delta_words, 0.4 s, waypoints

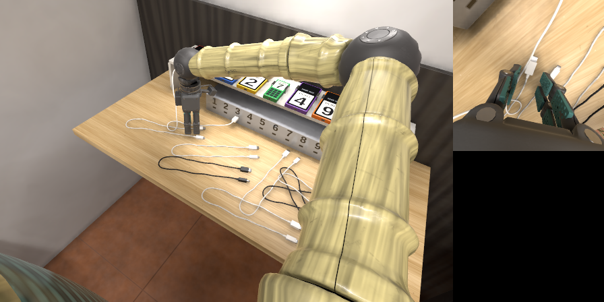R -87 599 675, 0 100 0, 10 0 -100, 40. Camera 1427, 4 73 68, 100 -6 0

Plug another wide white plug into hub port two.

R left 1 down 4 away 4 close 38
